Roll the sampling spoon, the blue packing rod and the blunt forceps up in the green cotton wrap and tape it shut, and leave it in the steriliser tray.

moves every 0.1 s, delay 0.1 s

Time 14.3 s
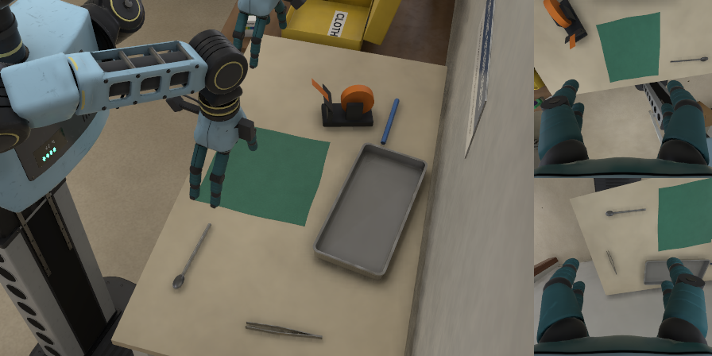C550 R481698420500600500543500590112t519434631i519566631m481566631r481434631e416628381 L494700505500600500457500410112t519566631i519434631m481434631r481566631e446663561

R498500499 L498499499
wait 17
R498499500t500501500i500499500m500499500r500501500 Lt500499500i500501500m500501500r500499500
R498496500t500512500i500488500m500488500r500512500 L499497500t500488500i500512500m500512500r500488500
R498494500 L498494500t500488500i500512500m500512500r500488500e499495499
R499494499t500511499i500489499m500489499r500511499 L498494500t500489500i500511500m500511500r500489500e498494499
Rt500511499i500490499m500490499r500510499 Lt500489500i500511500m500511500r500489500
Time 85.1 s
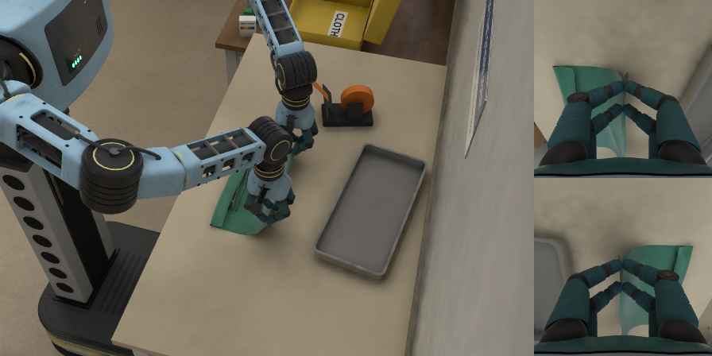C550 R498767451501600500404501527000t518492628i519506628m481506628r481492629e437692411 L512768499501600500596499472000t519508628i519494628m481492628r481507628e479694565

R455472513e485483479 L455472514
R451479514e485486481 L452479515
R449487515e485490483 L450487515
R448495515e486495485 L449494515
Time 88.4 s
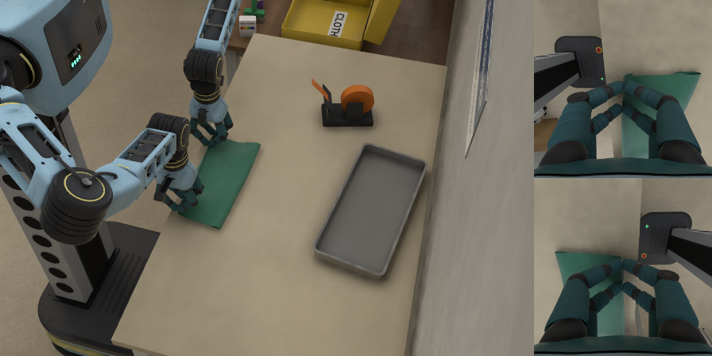C550 R450779464500600500404500527000t518492628i519506628m481506628r481492629e425695398 L464778512500600500596500472000t519508628i519494628m481492628r481507628e474699584

R495501501t500498501i500499499m500500499r500502498 L495501501t500501500i500500499m500502499r500499499
R495494501t501478503i500523503m500523503r500479502 L495494501t500521502i500477503m500479502r500522502
R495487501t501465503i500539502m500540502r500462501 L496487501t500537502i500460503m500462502r500539502
R497481501t500464501i500539501m500539501r500462501 L497481501t500535501i500462502m500462501r500538501
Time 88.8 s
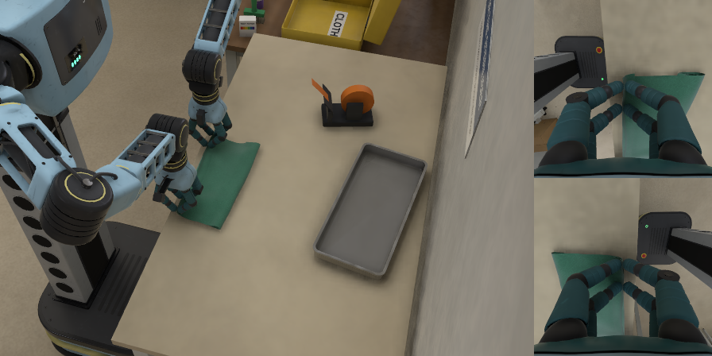C550 R450779464500600500404500527008t518487629i519510629m481510629r481489629e425695398 L463779513500600500596500473007t519513629i519490628m481489629r481511629e474699584

R499480501t500480500i500523500m500523500r500477500 L499480500t500519500i500477500m500477500r500523500
R507483500t500493500i500508500m500509500r500492500 L505483497t500505500m500491500r500508500
R515488499m500502500 L514488493i500498500m500498500
R522491498t500501500 L520491490
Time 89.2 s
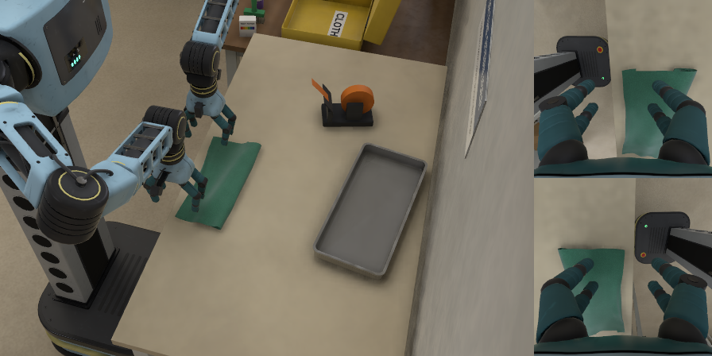C550 R450773464500600500404500527076t519454631i519546631m481546631r481454631e425692397 L463773512501600500596500472075t519546631i519454631m481454631r481546631e475696585

R526493497 L523493488
R527493497 L524493488
R527493497 L525493487
R527493497 L524493488
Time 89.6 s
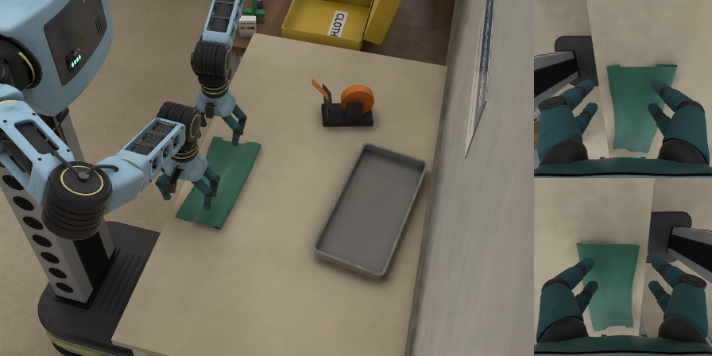C550 R458771464500600500404500527075t519455631i519545631m481546631r481455631e427691399 L471771509500600500596500472075t519545631i519454631m481454631r481545631e476695582

R527493497 L524493488
R527493497 L524493488
R525493497 L523493489
R518495498 L517495491
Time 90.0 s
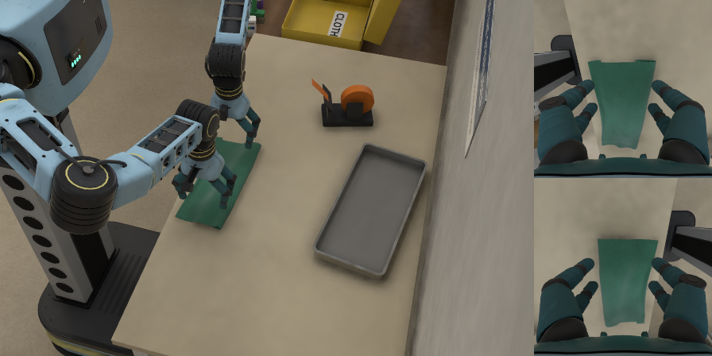C550 R466769463500600500404500527075t519455631i519545632m481546631r481455631e428691400 L478769506500600500596500472075t519545631i519454631m481454631r481545631e477694579

hold
hold
hold
hold
